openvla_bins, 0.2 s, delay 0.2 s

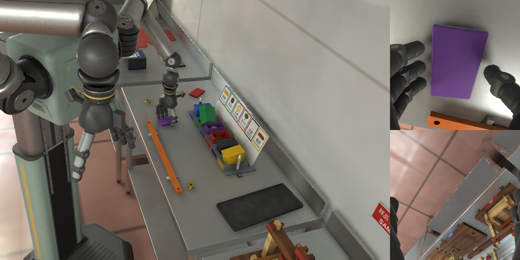R -200 55 837, -11 81 58, 50 -46 73, 126, tips 0 -75 145, 23 74 147, 0 74 147, -23 74 147. L -136 -54 1907, -11 80 59, 58 53 -62, 65, tips 0 42 145, 23 -41 146, 0 -41 146, -23 -41 146. Base. Camera 1101, 11 -81 -58

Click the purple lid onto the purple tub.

128 128 128 128 128 128 255 128 128 128 128 128 128 128 128 128 128 128 128 129 126 126 133 85 97 134 128 128 128 128 128 128 128 128 128 128 128 128 128 128 128
